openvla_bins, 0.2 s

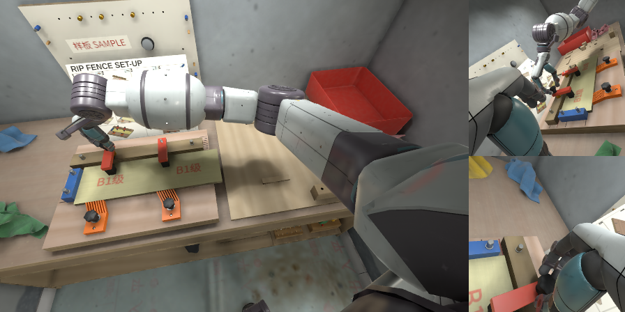R -431 -41 680, 1 59 81, -83 -45 34, 31, tips 22 33 153, 34 84 154, 9 84 154. L -710 94 443, 26 37 89, -71 70 -9, 119, tips 21 14 152, 30 -130 154, 6 -130 154. Base. Head -27 54. Camera 654, 0 -59 -81

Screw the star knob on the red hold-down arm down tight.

128 127 128 129 91 79 80 128 127 128 128 129 128 128 127 128 128 128 128 128 128 128 255 128 128 128 128 128 128 128 128 128 128 128 128 128 128
